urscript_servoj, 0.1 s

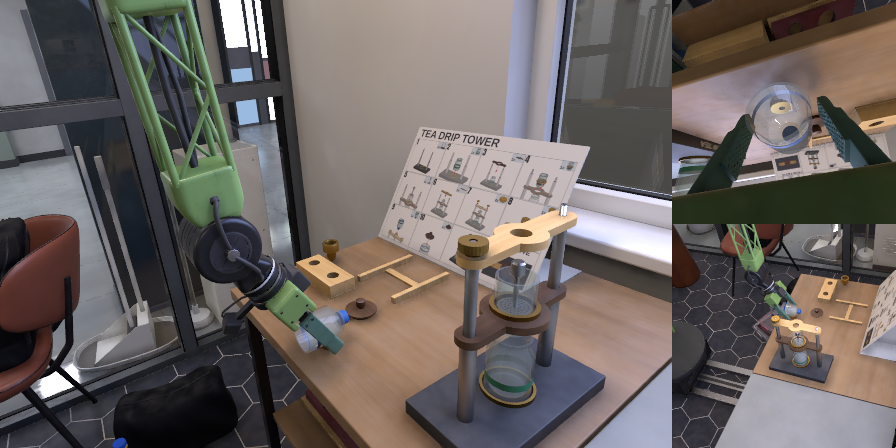R joints -4 57 117 5 -27 -1, 888 47 34, 54 -1 -84, 1 100 0, 79. Torso joints 736. Base. Camera 625 -455 445, 49 79 -37, 83 -55 -8
servoj([-0.0694, 1.0005, 2.0411, 0.0942, -0.4764, -0.0165])
rq_move(60)
set_torso([0.736])
set_base([0.000, 0.000, 0.0000])

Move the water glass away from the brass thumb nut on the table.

servoj([-0.0694, 1.0050, 2.0400, 0.0937, -0.4799, -0.0156])
